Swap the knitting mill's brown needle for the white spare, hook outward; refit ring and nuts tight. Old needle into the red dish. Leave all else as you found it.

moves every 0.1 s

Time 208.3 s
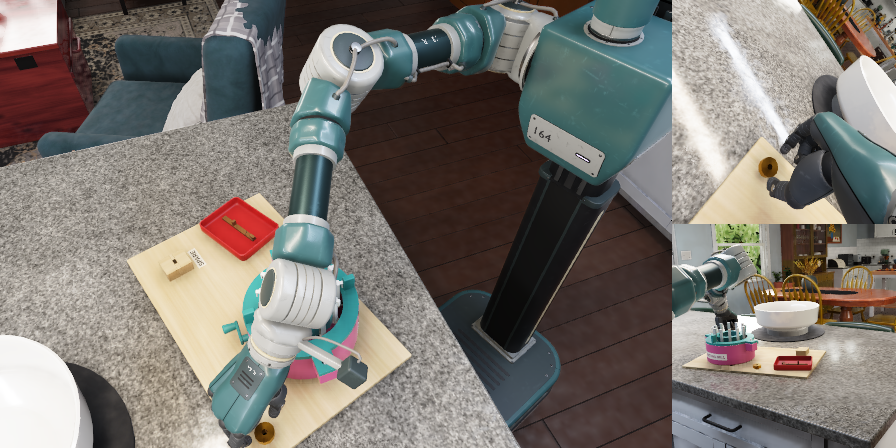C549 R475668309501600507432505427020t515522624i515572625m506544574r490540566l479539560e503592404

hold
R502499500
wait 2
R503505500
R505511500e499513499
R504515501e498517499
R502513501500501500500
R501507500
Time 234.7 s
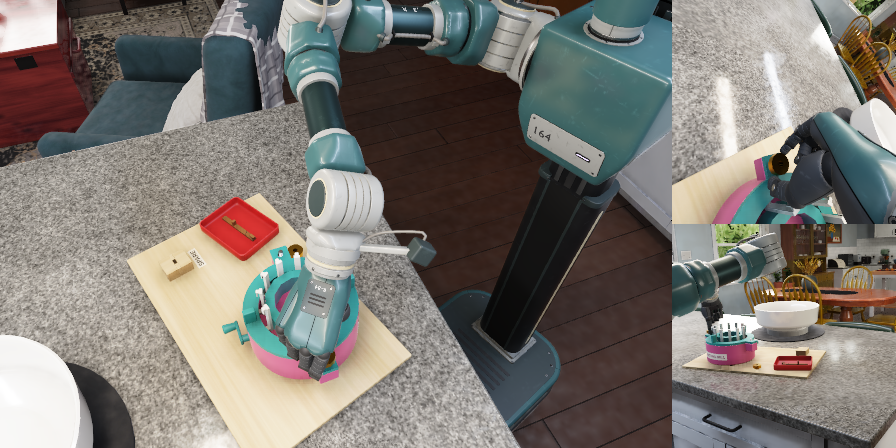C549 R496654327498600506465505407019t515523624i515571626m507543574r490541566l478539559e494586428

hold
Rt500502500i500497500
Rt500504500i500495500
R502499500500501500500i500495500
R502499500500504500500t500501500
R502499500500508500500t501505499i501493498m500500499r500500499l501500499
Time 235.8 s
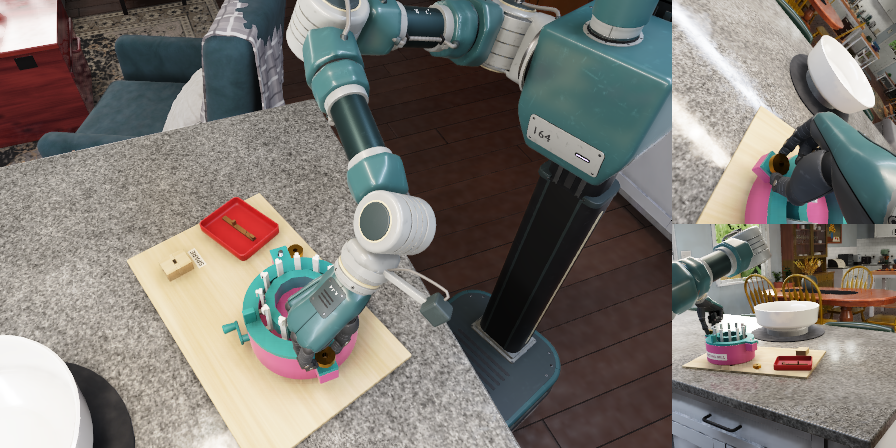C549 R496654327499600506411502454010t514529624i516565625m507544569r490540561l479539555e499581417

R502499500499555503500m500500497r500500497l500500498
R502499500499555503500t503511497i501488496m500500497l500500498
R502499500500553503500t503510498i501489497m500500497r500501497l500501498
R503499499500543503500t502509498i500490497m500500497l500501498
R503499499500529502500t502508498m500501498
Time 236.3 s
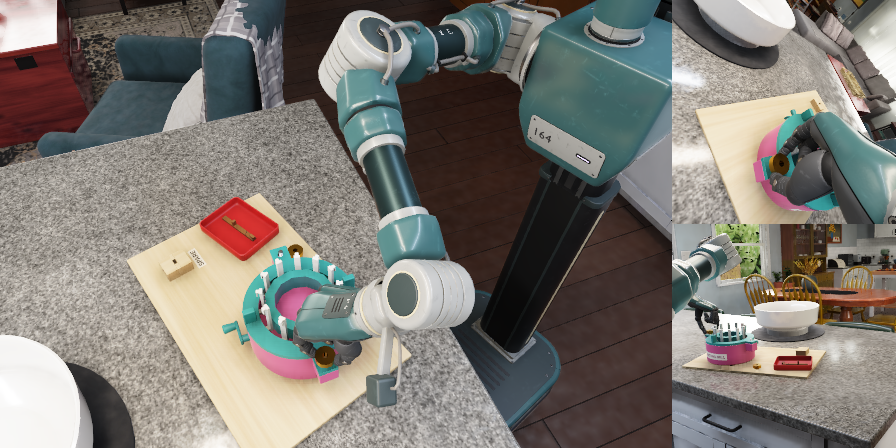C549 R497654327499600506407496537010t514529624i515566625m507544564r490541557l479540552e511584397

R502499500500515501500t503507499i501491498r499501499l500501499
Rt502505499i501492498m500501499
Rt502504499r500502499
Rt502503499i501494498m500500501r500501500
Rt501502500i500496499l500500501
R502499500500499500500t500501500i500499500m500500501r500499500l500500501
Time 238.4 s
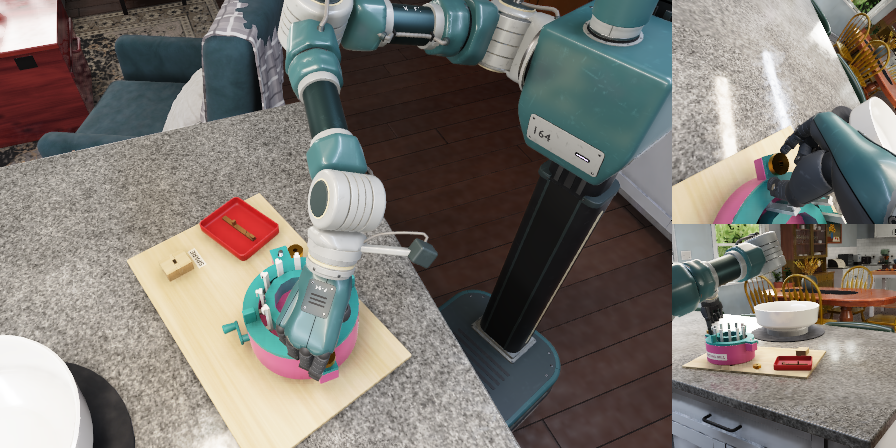C549 R496654327498600507465506407019t515523625i515572626m506543573r490540566l478539559e494585428

hold
R502500501
Rt500504500i500495500
R501500500500501500500t500504499i500496499
R501500500500502500500t500508498i501491498m500500499r500500499l501500499
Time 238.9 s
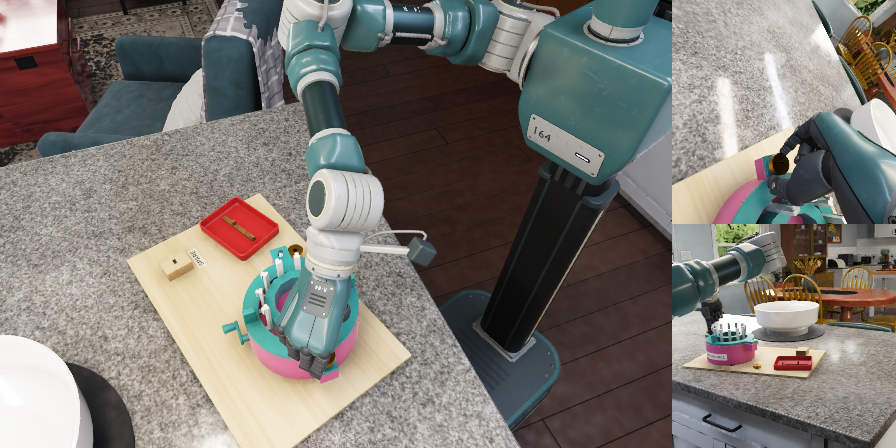C549 R496654327498600506465505407015t515526624i515568626m506543574r490540566l478539559e494585428

R502500500500504500500t500501500i500498500m500501500r499500500l501500500
R502499500500508500500t500504499i500495499m500500499r500500499
R503499500500520501500t501510498i502489498m500500497r500500497l500500498
R503500500500533502500t501513497i502486496
R503500500499544503500m500500497r500500497l501500497
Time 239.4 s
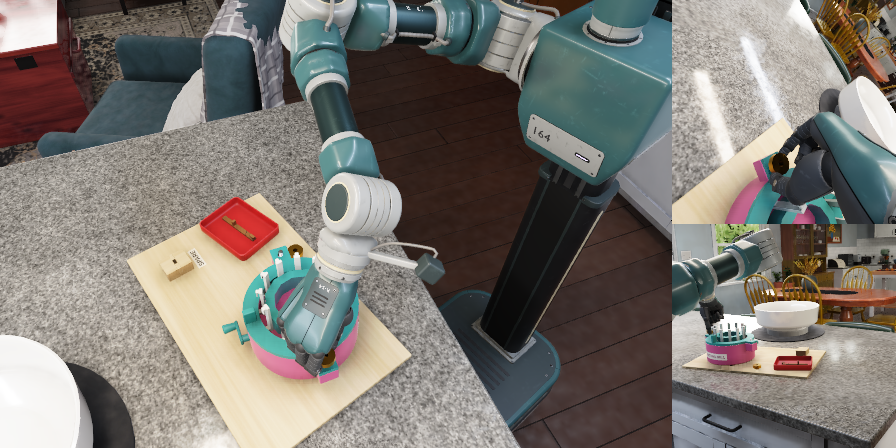C549 R496654327499600507440505420010t514529624i516566625m507543571r490540563l479539557e496582424

R503500500499551504500t502512497i501486496m500500497r500500497
R503500500499555504500t503511497i502487496m500500497l501501498
R502499500499555503500i502488497m500500497r500500497l500500498
R502499500499555503500t503509498i502489497m500500497l500500498
R502499499500553503500m500500497r500501497l500500498
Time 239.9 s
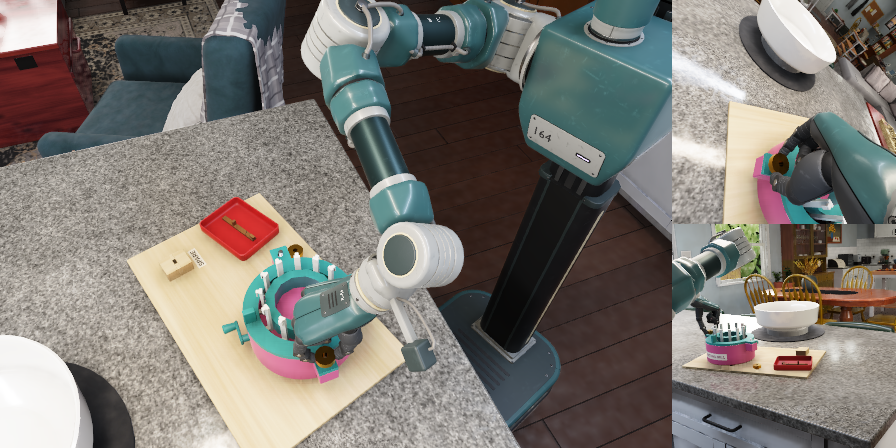C549 R497654327499600505400499500010t514529624i516565625m507544566r490540559l479540554e506582404

R502500499500543503500i501490497m500500497l500501498
R502500499500529502500t503508498m500501498
R502499500500515501500i500491498r499501499l500501499
Rm500501499l500501499
Rt503507499r500501499
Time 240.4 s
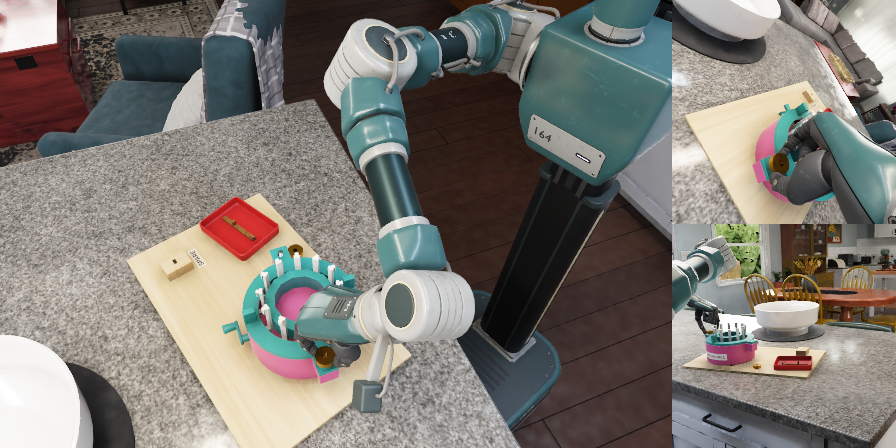C549 R497654327499600506411496545011t515530624i515566625m507545563r490542557l478541552e513586394

Rt502505499i501492498r500501499
Rt502504499i501493498
Rt502502500i501495499m500500502r500500501l500500501
Rt501501500i500497500m500500501r500500501
R502499500500499500500t500501500i499500500m500500499r500500499l500500499
R502499500500496500500t500499500i500501500m500500499r500500499l500500499
R501499500500492500500i500501500
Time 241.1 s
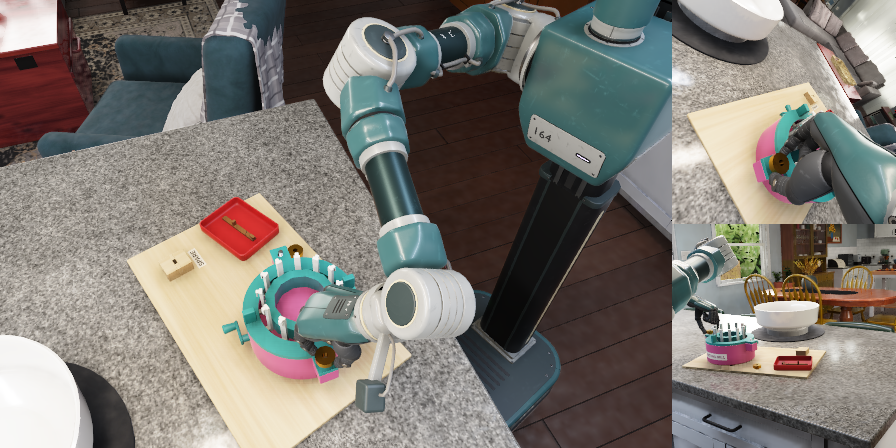C549 R497654327499600506409496541013t515528624i515568626m507545563r490542556l478542551e512585394

R501499501501484500500t500497500i500501500
R501500501501472499500t500497500i500502500
R501500501501461498500t500497500i500503500
R501499501501453497500t500498500m500499502r500499502l501500501
R501499501501449497500t500498500m500499506l500500503e477493541
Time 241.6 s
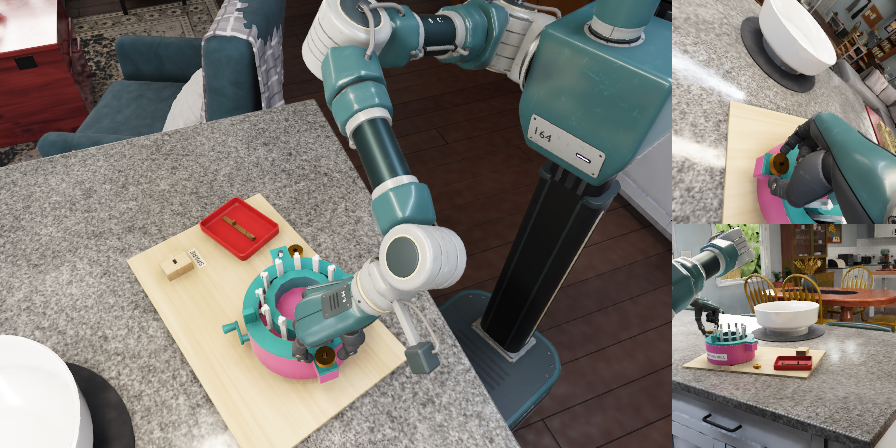C549 R497654327498600507402500480018t515525624i515571626m507544564r490541557l478542552e505581406

R501500501501447496500m500498507r500499506l500499503
R501500500501447496500m500499507r500499504l501498505
R501500500500447496500t500499500i500499499m500500502l501499503
R500500500500454497500m500500502r500500502l500500503
R500499499499465498500m499500502r500500502l500500502
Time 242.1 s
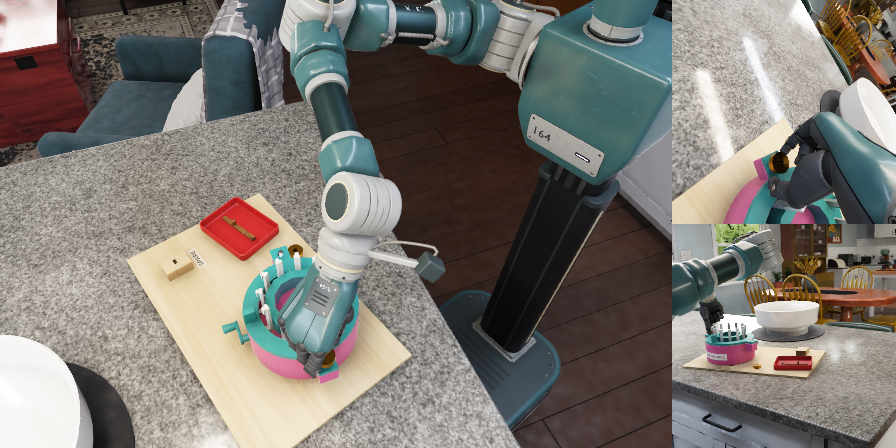C549 R496654327499600507453505412018t515523624i515571625m507543572r490540563l478540557e495584426

R501499498499479499500r500500502
R501500499500491500500m500501502r500500502e499501503
Rr500500502l500500501
R502499500500500500500r500500502
hold
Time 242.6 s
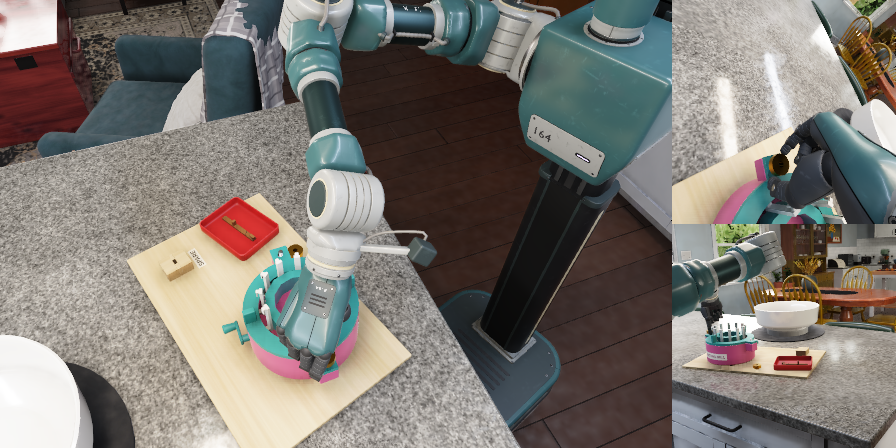C549 R496654327498600506465505406019t515523624i515571625m507543574r490540566l478540559e494585428

Rt500504500i500496500l501499501
R501500500500501500500
R501500500500503500500t500504500i500496500
R502500500500505500500i501497500
R502500500500513501500t501507499i501493499m500500498r500500498l500500498
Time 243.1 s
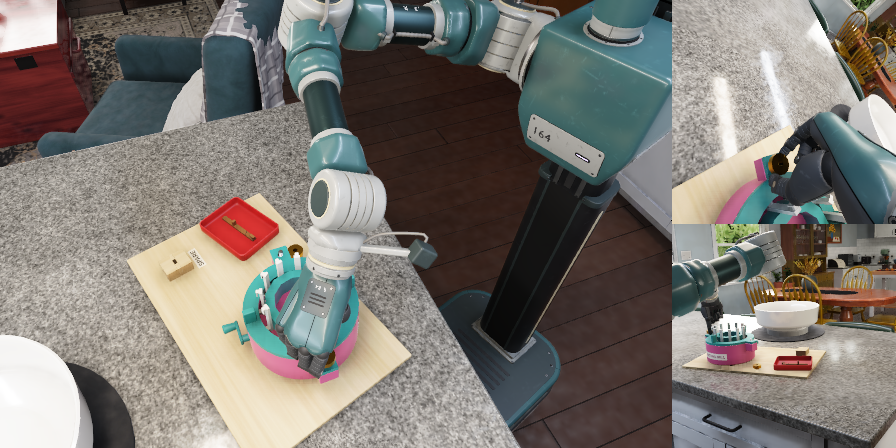C549 R496654327499600506460505409013t515527624i515567625m507543574r490540566l479539560e494584428

R502500500500527502500t502512497i502488497m500500497r500500497
R503500500500540502500t502513496i502487496m500500497r500500497l501500497
R503499500499548503500i502486496m500500497r500500497
R503499500499553504500t502512497m500500497r500500497l501501497
R503499500499555504500m500500497r500500497
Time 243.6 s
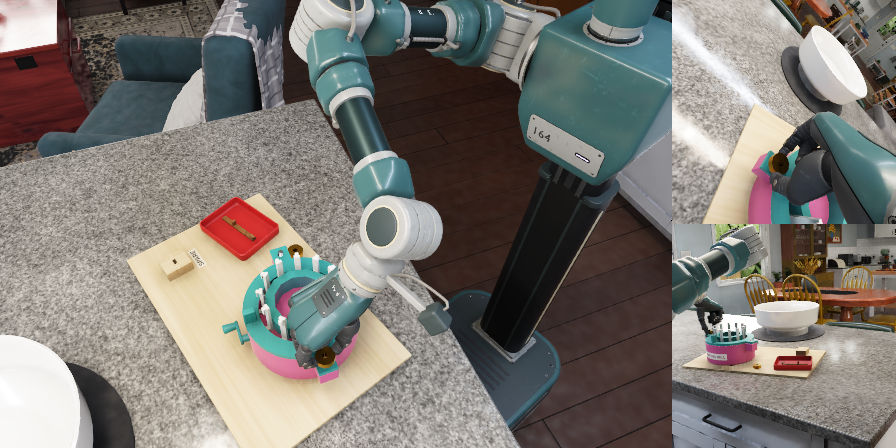C549 R496654327499600506407501463010t514530624i516566625m507543569r490540561l479540555e500580415

R503499499499555503500m500500497r500500497l500500498
R502499499499555503500m500500497r500500497l500500498
R502499499500548503500t503511497i501487496m500500497l500500498
R502499499500536502500i501489497m500500497r499501498l500501498
R502499500500522501500t503510498m500501498
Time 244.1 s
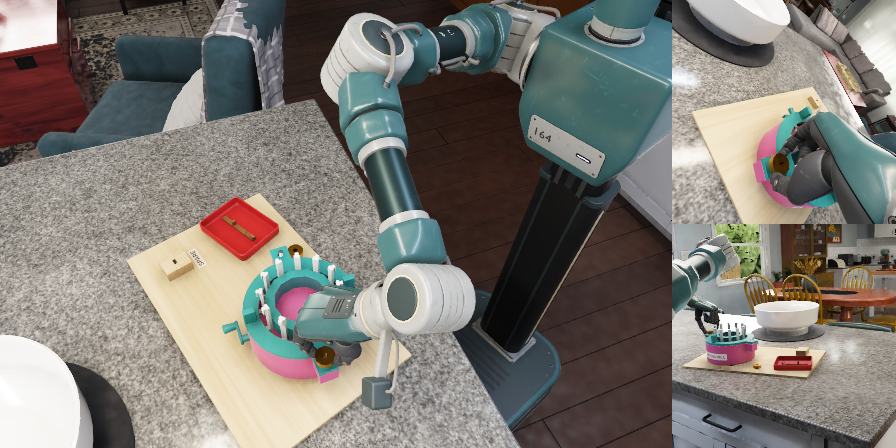C549 R497654327499600506409496541010t514530624i516566625m507544564r490540557l479540552e511585396

Rt503509498i501490497r500501499l500501499
Rt503508498i501491497m500501499r500502499l500501499
Rt503507499i501491498
Rt503506499i501492498
Rt502508498i501489497r500501499
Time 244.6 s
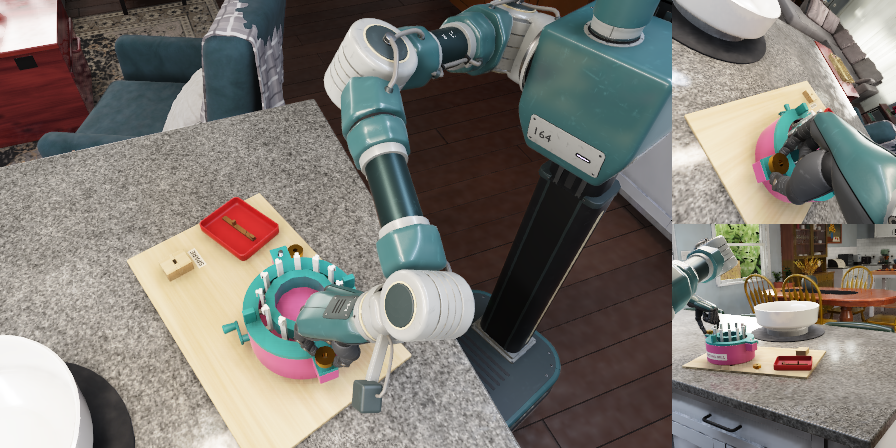C549 R497654327499600506410496544011t515529624i515566625m507545563r490542556l478541551e513586394

Rt502507498i501491497
R501498500t502506499i501492498
R501498500500501501500
Rt502509498i501489497
hold
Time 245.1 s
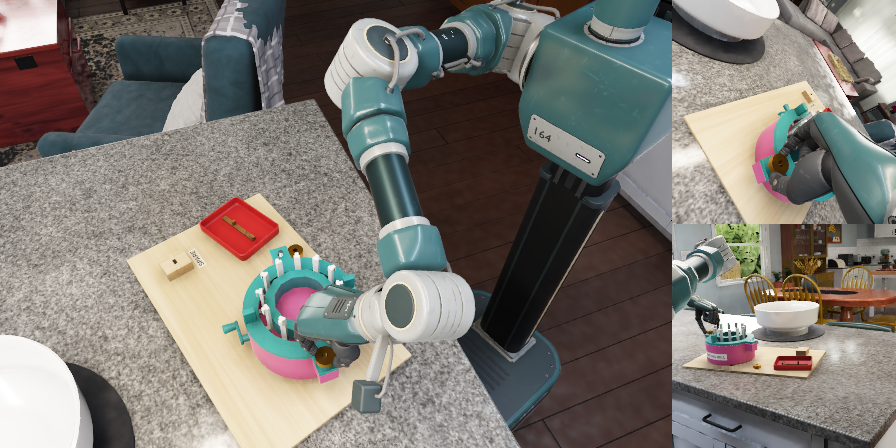C549 R497654327498600506411496545011t514529624i515566625m507545562r490543556l478541551e513586394

Rt502508498i501491498
Rt502506499i501494499
R501499500500499500500t500502500i500498500
R501499500500497500500t500499500i500500499
R501499500500494500500t500499500i500501500
R501499500501489500500t500498500i500502500
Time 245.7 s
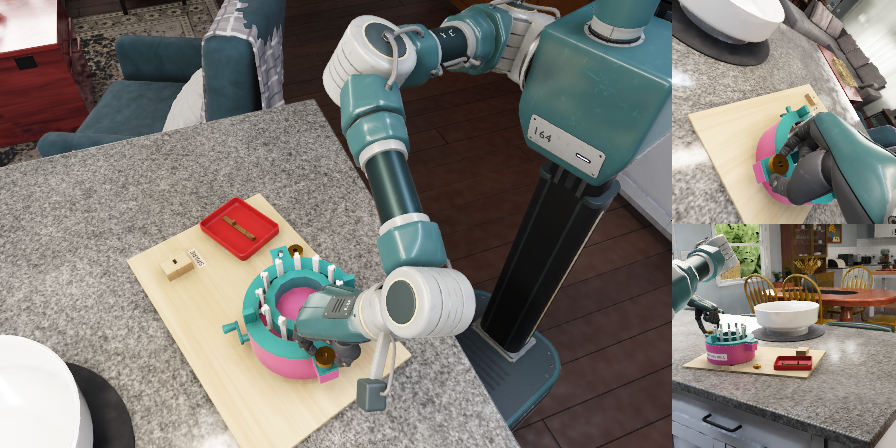C549 R497653327498600506408496539014t514527624i515568625m507545562r490543556l478541551e512585395

R502500501501478499500t500498500i500502500
R502500501501466498500t500497500i500502500
R501499502501456497500t500497500m500500502r500499501l500499501
R500499501501450497500t501498500m500499503r500499502
R501500501501448497500t501498500i500501500m500499506r500497503l501498503e477495542
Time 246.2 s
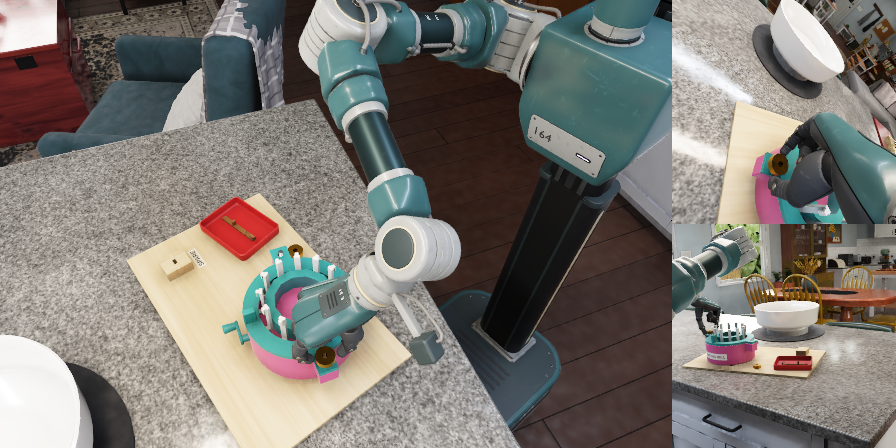C549 R496653327498600507404500471018t514524624i515570625m507544565r490542557l478540552e504581408

R501500500500447496500m500500506r500499505l501499505
R501500500501447496500m500500506l500499504
R500500500500449497500m499500505r500500503l500500502
R500499499500460498500r500500502l500500502
R501499499500472498500r500500502
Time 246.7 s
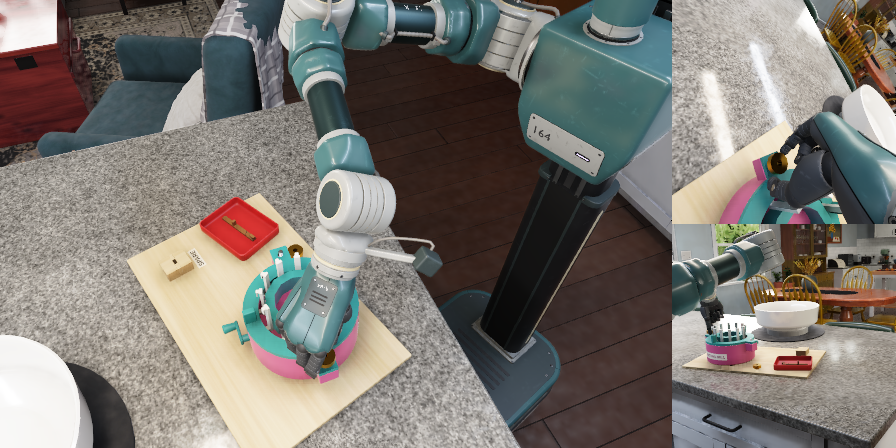C549 R496653327498600507457505410019t515523624i515571625m506544573r490540563l478539557e495584426

R502500499500485499500m500500501r500500502
Rm500500501r500500502l500500502
Rr500500502
Rl501500501
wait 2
R501499500500501500500t500505500i500495500
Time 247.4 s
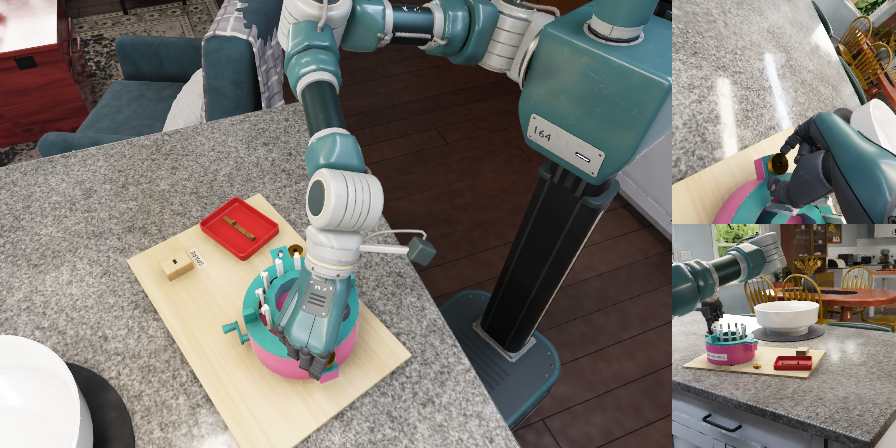C549 R496654327498600506465505407019t515523624i515571625m506543574r490540566l479539559e494585428

R502499500500502500500
R502500500500504500500t500503500i500497500
R502500500500508500500t501507498i501492498m500500499r500500499l500500499
R502500500500520501500t501512497i502487497m500500497r500500497l500500497
R503500500500533502500t501513497i502486496
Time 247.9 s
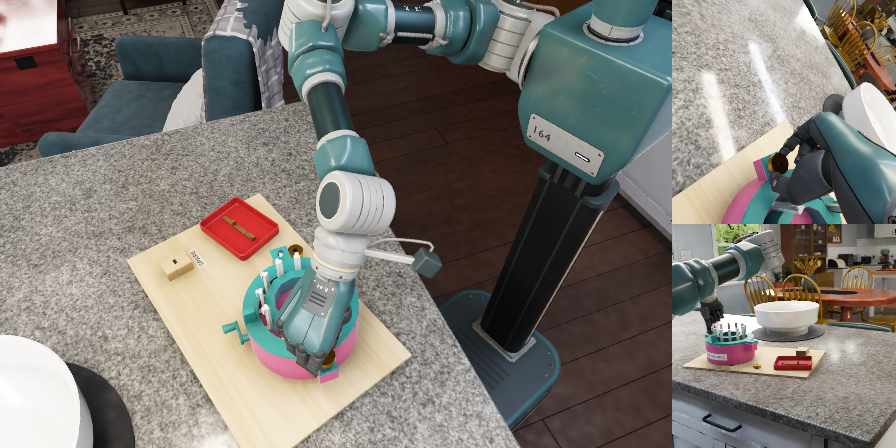C549 R496654327499600507446505416010t515529624i516566625m506543572r490540564l479539557e495584426

R503499500499544503500m500500497r500500497l501500497e515486470
R503499500499551504500t502512497m500500497r500500497
R502499500499554504500t502511497m500500497l501501498
R502499499499555503500t503509498i501489497m500500497r499500497l500500498
R502499499499555503500t503508498i501491498m500500497l500500498
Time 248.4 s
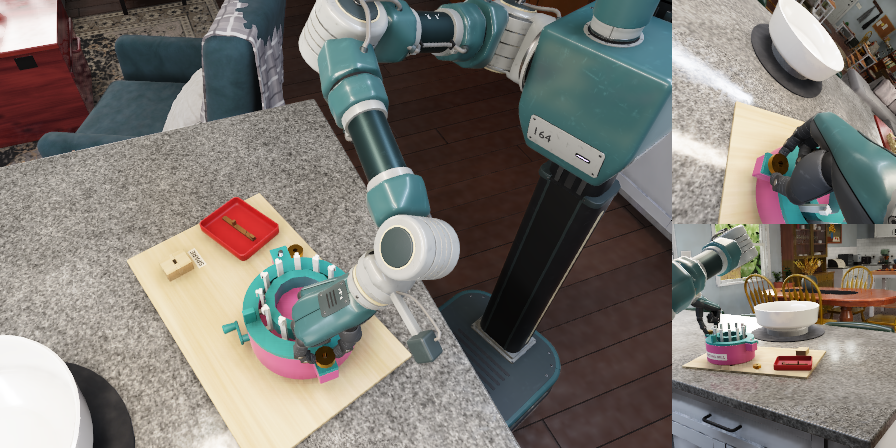C549 R497654327499600506400500491010t514529624i516565625m506543567r490540559l479540554e504580408

R502499499500553503500t503507498i501492498m500500497r500501497l500500498
R502499499500542503500t503506498i501493498m500500497l500501498
R502499500500530502500t503505499i500494498m500501498l500501499
R502499500500516501500m500501500r499502500l500501500
Rt503509498i501490497
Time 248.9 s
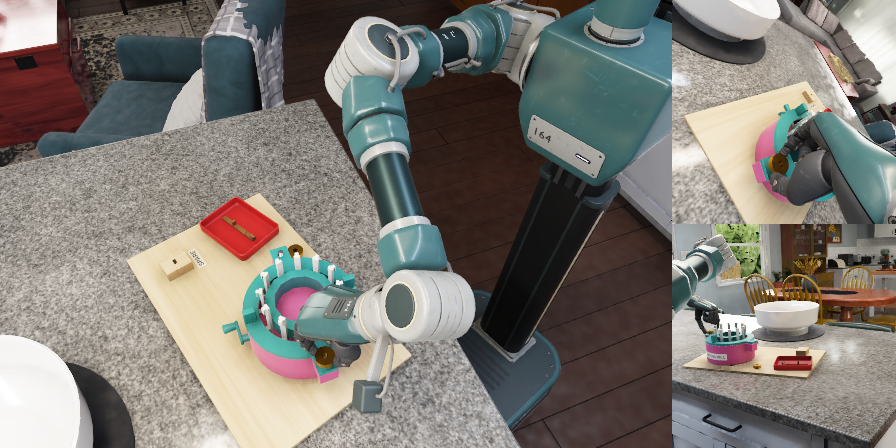C549 R497654327499600506411496545011t514529624i515566625m506544564r490542557l478541552e513585394

Rt503512497i502487496m500501500r500501499l500501500
Ri502486496l500501499
R501499500t502509498i501490498r500500499
R501499500500499500500t501503499i501497499r499500500l500499500
R501499500500497500500t500499500i500501500m500499500r500500501l500499501
R501499500500494500500t500498500i500501500r500500501
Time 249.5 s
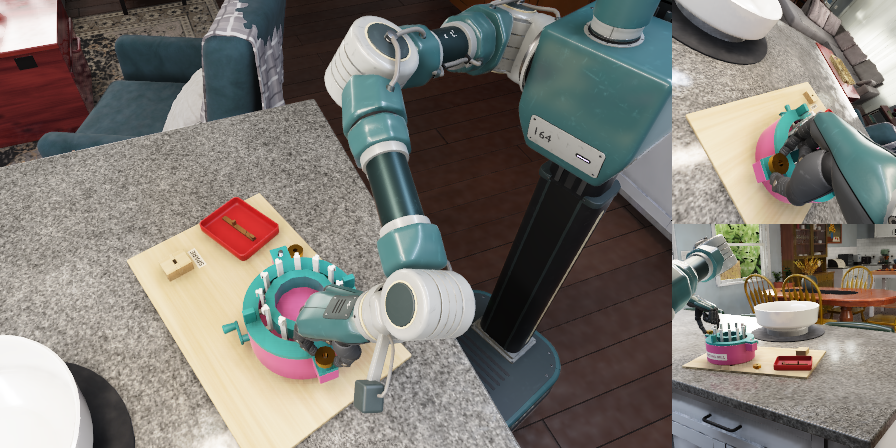C549 R497653327499600506409496542013t514528624i515568625m506545564r490542557l478541552e513585394

R501499500500489500500t500498500i500502500
R501500501501478499500t500498500i500502500
R501500501501466498500t500498500i500502500
R501499502501456497500t501497500m500500504r500499502l501500502
R501499501501451497500m500500506r500498504
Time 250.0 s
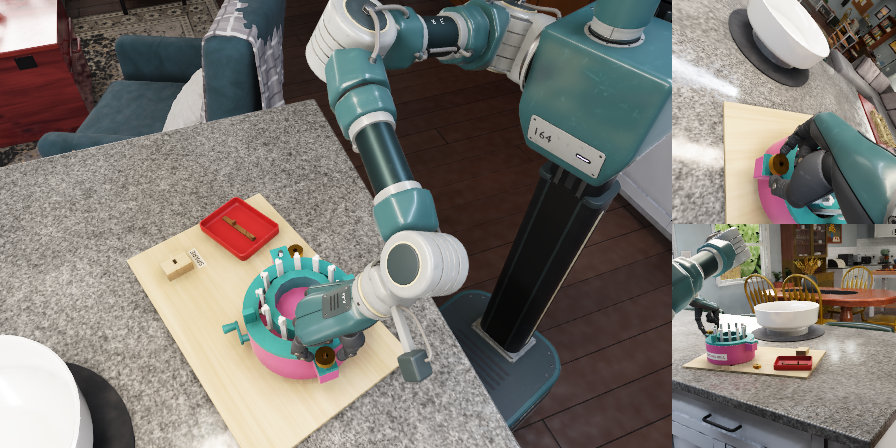C549 R497653327499600507401500489017t515525624i515570625m506544566r490542559l478541553e506581404

R501499501501448497500t501498501m500500506r500497504l501497503
R501500500500447497500t500498501m500500502r500498504l501498503
R501500500500447497500m500500502l500499503
R501500500501449497500m500500502r500500502l500500502e484509535
R500500500500459497500r500500502l500500502
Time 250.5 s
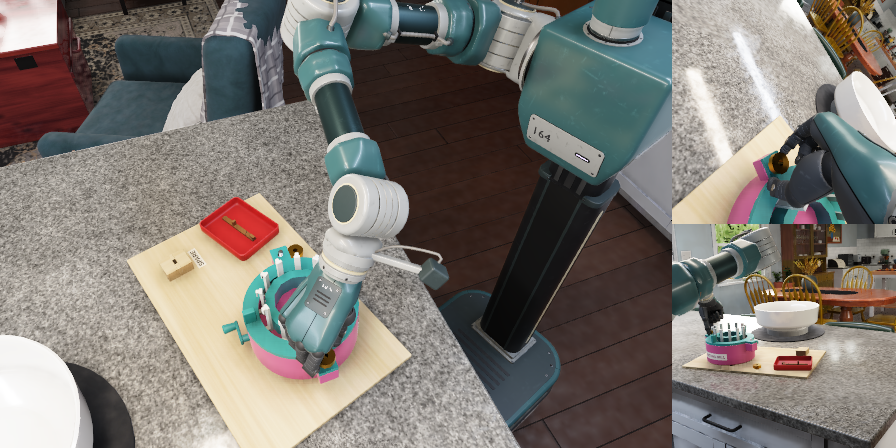C549 R496653327498600507448505415019t515523625i515570625m506544571r490539564l478539557e496582424

R500499499500472498500m500500502
R501500499500486499500m500500502r500501501l500500502
Rm500500502r500501501
Rm500500502
hold
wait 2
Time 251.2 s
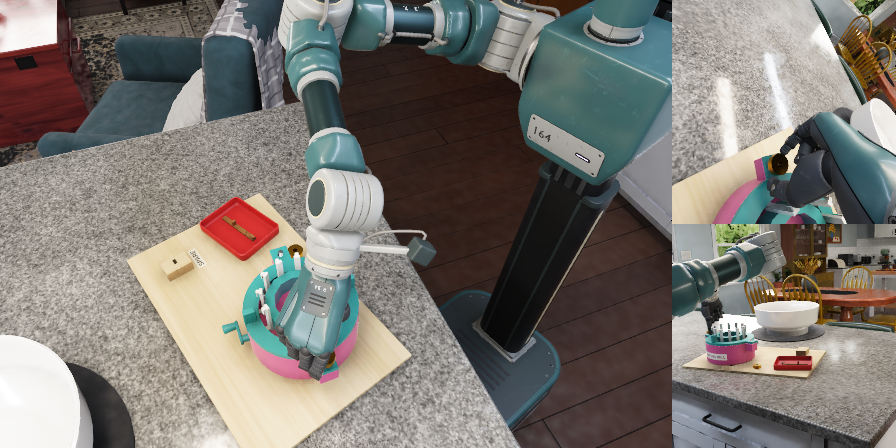C549 R496654327499600506465506407019t515522625i515570625m506543574r490540566l478539560e494585428

hold
R502500500
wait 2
R502500500t500506500i500495500
R502500500500501500500t501506499i501496499m500500499l501501499
R502500500500503500500t500503500i500498500m499500500l501500500
R502500500500508501500t500502500i500498500
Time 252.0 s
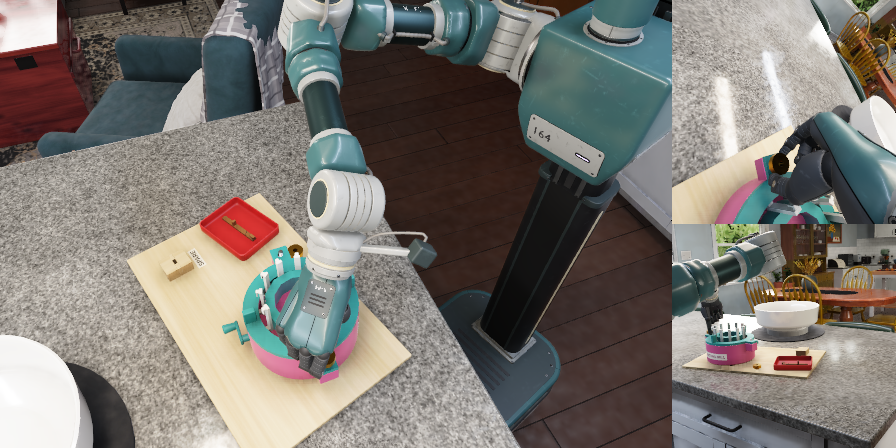C549 R496654327499600507462506408013t515527624i515568625m506543574r490540566l479539559e494585428

R502500500500520502500t500507498i500492498m500500499r500500499l500500499
R502500500499534502500t501512497i501487497m501500497r500500497l500500497
R502499500499545502500t502512496i502486496l501500497
R502499500499551503500t502512497m500500497r500500497l501501497
R502499500499554504500i502486496m500500497r500500497
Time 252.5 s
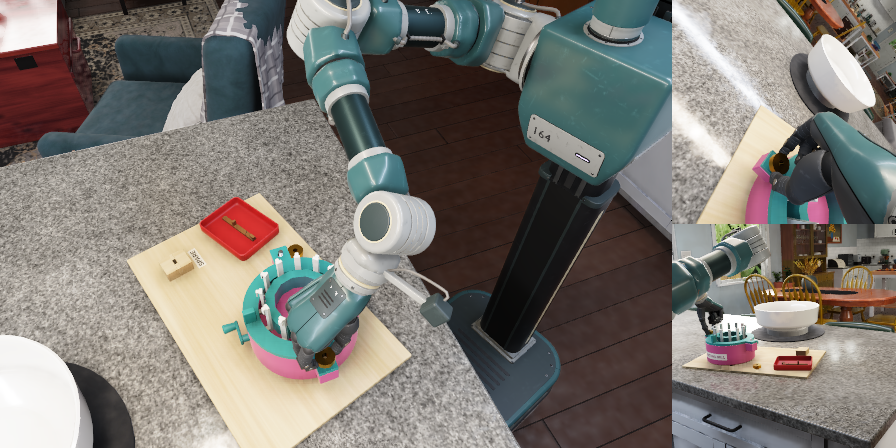C549 R496654327499600506411502454010t515530624i516566625m507543570r490540562l479540556e499581417

R502499500499555504500m500500497r500500497l500500498
R502499499499555503500m500500497r500500497l500500498
R502499499499552503500i501488497m500500497l500500498
R502499500500542503500t502511497i501489497m500500497r500501497l500501498
R502499500500529502500t502510497i501490497m500500497l500501498
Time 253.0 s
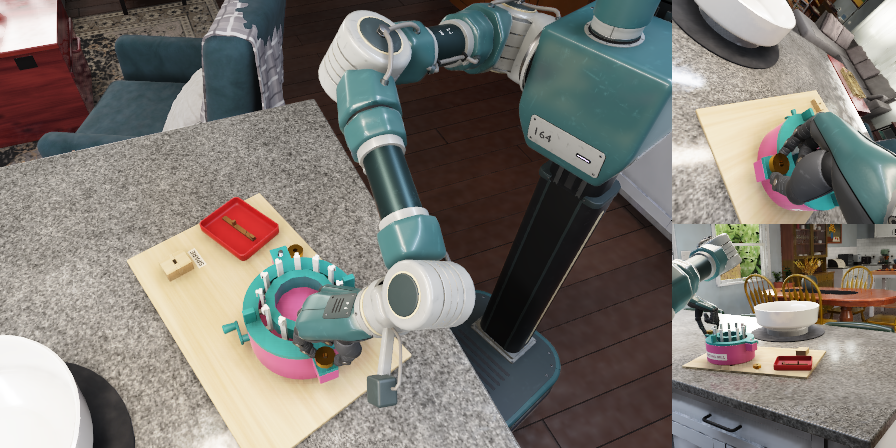C549 R497654327499600506407496537010t514530624i515566625m507543565r490541558l479540552e511584397

R502499500500515501500t502508498i501491498m500501498
Rt502506499i501492498m500501498r499501499l500501499
Rm500501499
Ri501492498r500501499
Rt501505499i501493498r500502499
Rt501504499m500500501r500501500
R501498500i501494498r500500501l500500501
Rt501505499i501493498m500500501
Rt501508498i501490498
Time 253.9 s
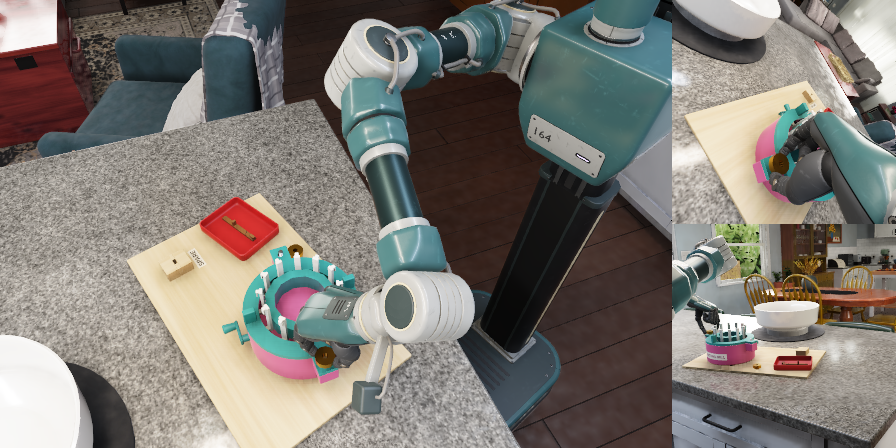C549 R497654327499600506411496545011t515529624i515566625m507545564r490542557l478542552e513586394

Rt502512497i502487497
Ri502486496m500500499r500501499l501500499
Rt501510498i501488497
Rt501505499i501494499l500500499
R501499500500499500500t500500499i500501500m500500501r500499501l499500501
R502499500500496500500t500499500
R501499501500492500500t500498500i500501500l500500501
R501499501500483499500t500498500i500501500
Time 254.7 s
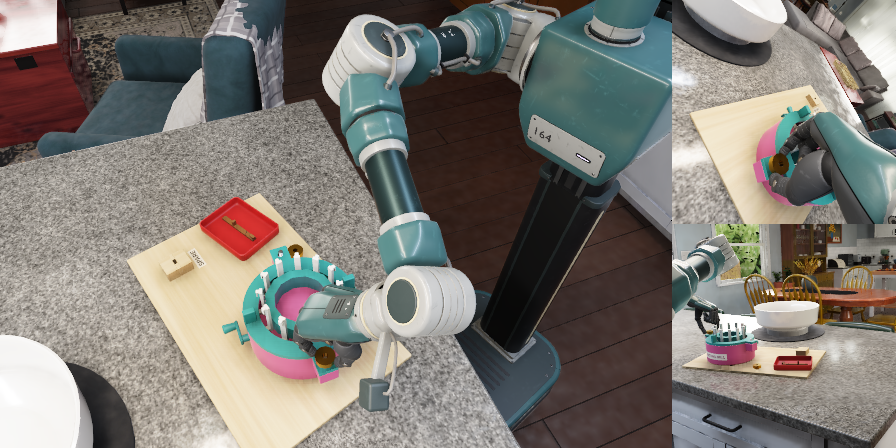C549 R497653327499600506407496537014t515527624i515568626m507545564r490542557l477541552e512585395

R501500501501472499500t500497500i500502500e489488518
R501500501501461498500
R501499501501453497500t500497500i500502500m500499502r500500502l501500501
R501499501501449497500m500499505r500500503l501498503
R501500501501447497500m500499507r500499504l500499502
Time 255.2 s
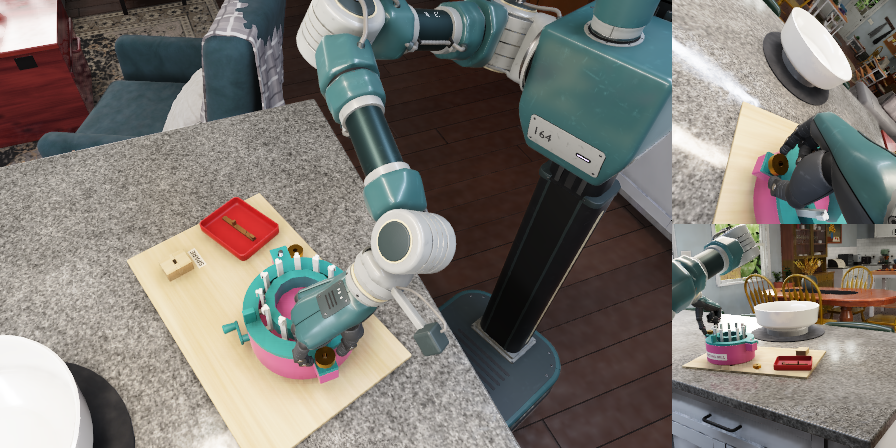C549 R497654327498600507407501462018t514524624i515571626m507544568r490542560l478540554e503579410

R501500500501447497500m500500506r500500504l501498503
R501500500501447496500m500500504l501498503
R500500500500454497500r500500502
R500500500499466498500m499500502r500500502l500500502
R501499499499479499500
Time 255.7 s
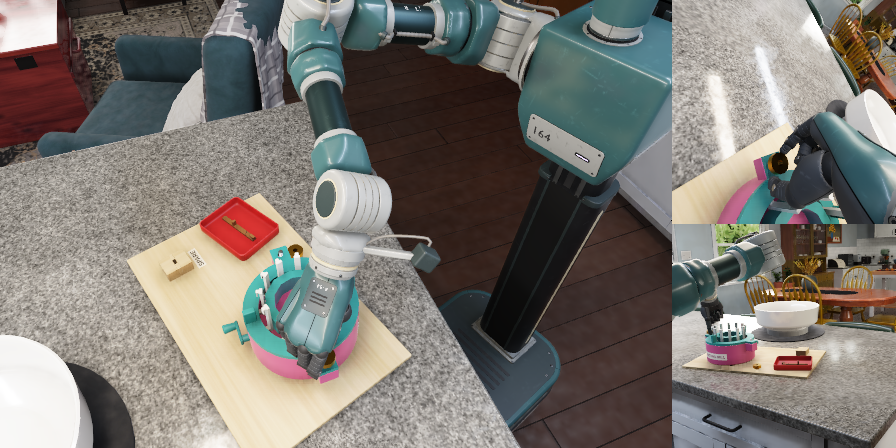C549 R496654327498600506461505408019t514524624i515571626m506543574r490541564l479538558e494584427

R502499499500491499500m500500501r500499501
Rr500499501l500500501
R501500500500500500500
R501500500
Rr500500501
Rt501504501i500494500
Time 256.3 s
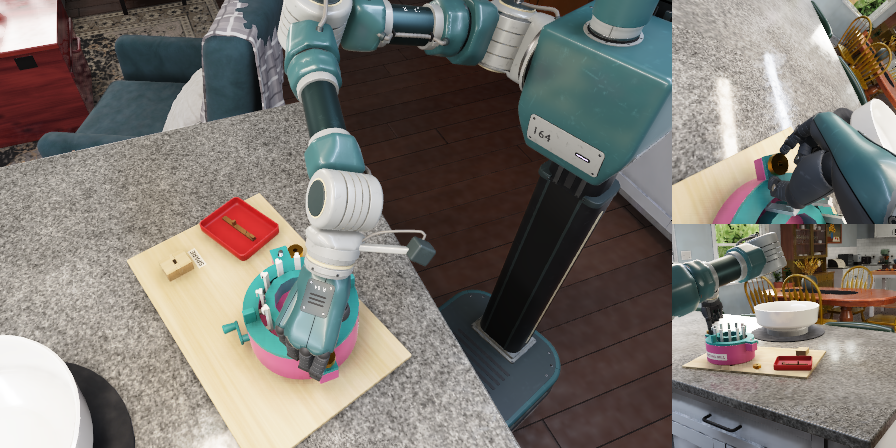C549 R496654327498600506465505406018t514524624i516571626m506543574r490540566l478538559e494585428

R502500500500501500500
R502500500500503500500t501501500i500498499
R502500500500505500500t500505499i500494499m500500499r500500499
R502499500500513501500t500501500i500498500m499500500r499500500
R502499500500527502500t500501500i500499500
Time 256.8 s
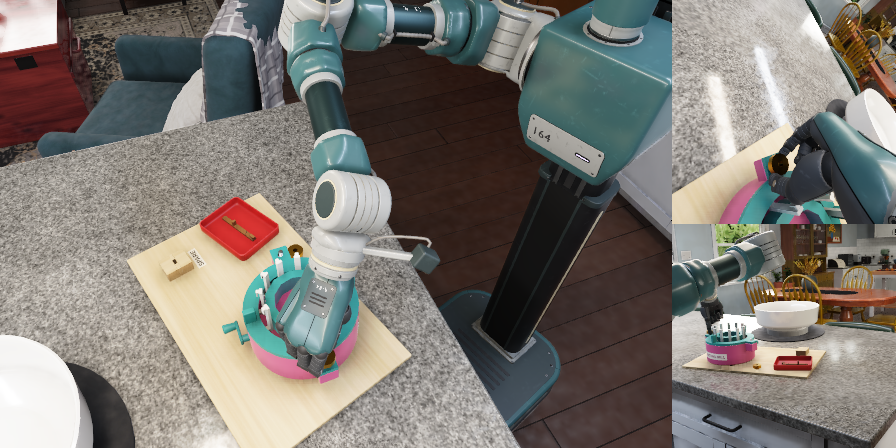C549 R496654327499600506452505412012t515527625i515567626m506543574r490540566l478538559e494584427

R503500500500540503500t501506499i501494498m500500499r500500499l501501499e513486473
R503500500499548503500t501509497i501491497m501500497r500500497l501501497
R502499500499553503500t501506498i501493498
R502499500499555503500t501508498i500490498m500500497r500500497l501500497
R502499500499555504500t502512497i501487496m500500497r500500497
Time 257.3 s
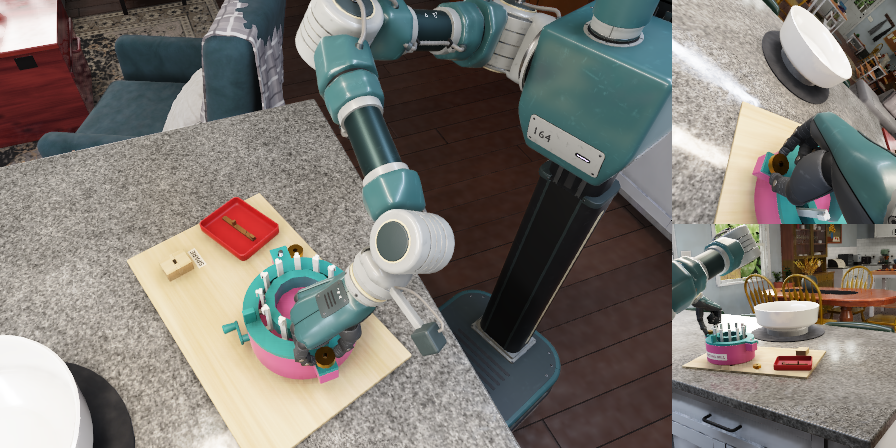C549 R497654327499600506402500482011t515529624i515566625m507543570r490540562l479539556e503580410

R502499499500555504500t502513497i502486496m500500497l500500498
R502499500500548503500t502512497i502488496m500500497r500500497l500500498
R502499500500536502500i501489497m500500497l500500498
R502499500499521501500t502510498i501489497m500500497r500501497l500501498
R502499500500509501500m500500497
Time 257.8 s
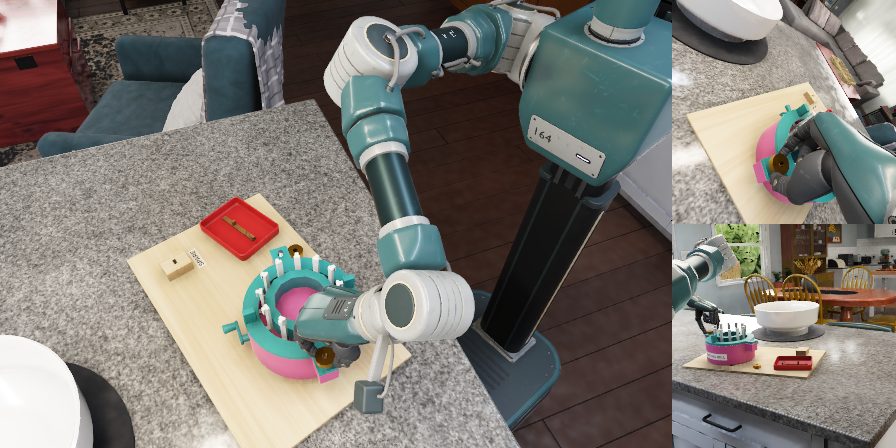C549 R497654327499600506410496544010t514529624i515566625m507543565r490541558l479540552e513585394

Rt502509498i501490497m500501498r500501498l500501499
Rt502507498i501492498m500501498r500501498l500501499
R502499500500500500500t502505499i501493499m500501499
Rt500503499i500496499r500501500
R501499500500498500500t499500500i500499500m500499501r500499501l500499501
R501499500500495500500t500499500i500500499r500499501
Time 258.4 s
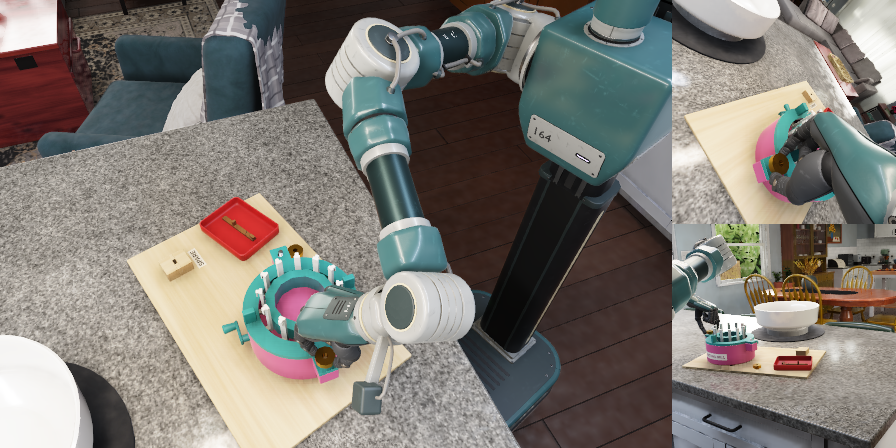C549 R497654327499600507410496544012t514529624i515567626m507544563r490542557l478541551e513585394

R501499501500492500500t500498500i500501499
R501499501500484499500t500498500i500502500
R501500501501472498500t500497500i500502500
R501499501501461498500t500496500i500502500m500500501r500500501
R501500501501453497500m500500505r500500502l500500503
